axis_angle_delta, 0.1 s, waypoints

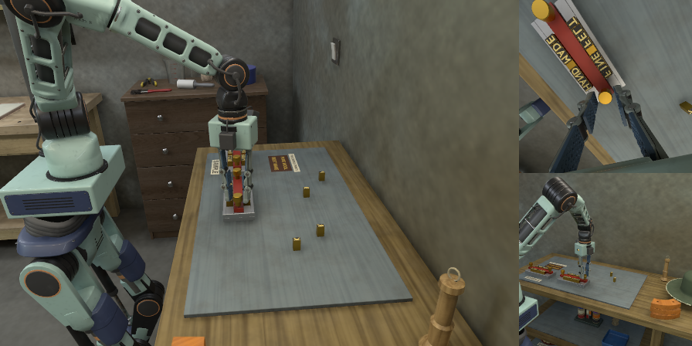R 446 -139 83, 0 0 -100, 95 -32 0, 32. Base. Camera 460 -929 517, 5 90 -44, 100 -7 -3

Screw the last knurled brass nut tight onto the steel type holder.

position: 0.0 0.1 0.0; rotation: 0.00 0.00 1.00 27.1
base: 0.0 0.0 0.0
